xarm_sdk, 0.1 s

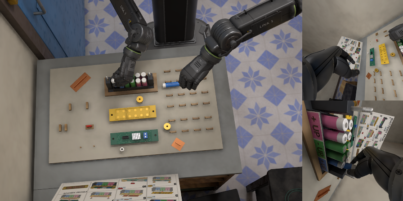R 437 -271 93, 14 -80 -58, 98 20 -4, 6, tips 11 27 104, 13 52 106, 5 38 52, -9 36 47, -18 35 43. L 542 -19 282, 19 -11 -97, -52 83 -20, 11, tips 12 -23 105, 13 -56 106, 5 -37 62, -8 -34 55, -18 -33 50. Base. Camera 960 -101 1364, -32 -3 -95, 7 100 -6
right.set_servo_cartesian([437.0, -270.8, 92.7, -175.9, 54.2, 105.0])
right.set_gripper_position(60)
right.move_thumb(10.9, 26.8, 104.3)
right.move_index(12.8, 52.0, 105.7)
right.move_middle(5.5, 38.1, 52.5)
right.move_ring(-8.6, 36.0, 47.1)
right.move_little(-18.3, 35.5, 42.9)
left.set_servo_cartesian([542.4, -18.6, 281.6, -168.5, 5.7, -146.8])
left.set_gripper_position(116)
left.move_thumb(12.5, -22.8, 104.8)
left.move_index(13.0, -56.1, 105.7)
left.move_middle(5.4, -36.6, 62.0)
left.move_ring(-8.0, -34.1, 55.5)
left.move_little(-17.7, -33.0, 50.2)
base.move(0.0, 0.0, 0.0)

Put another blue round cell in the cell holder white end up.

right.set_servo_cartesian([436.0, -270.9, 86.2, -175.8, 54.1, 105.0])
right.set_gripper_position(0)
right.move_thumb(12.2, 36.4, 101.5)
right.move_index(14.1, 41.5, 102.6)
right.move_middle(5.4, 38.2, 52.4)
right.move_ring(-8.7, 36.2, 46.9)
right.move_little(-17.8, 34.7, 43.6)
left.set_servo_cartesian([542.5, -18.8, 281.5, -168.5, 5.7, -146.8])
left.set_gripper_position(118)
left.move_thumb(12.4, -22.7, 104.8)
left.move_index(12.9, -56.0, 105.7)
left.move_middle(5.4, -36.5, 62.0)
left.move_ring(-8.0, -34.2, 55.6)
left.move_little(-17.5, -33.0, 50.2)
base.move(0.0, -0.1, 0.0)
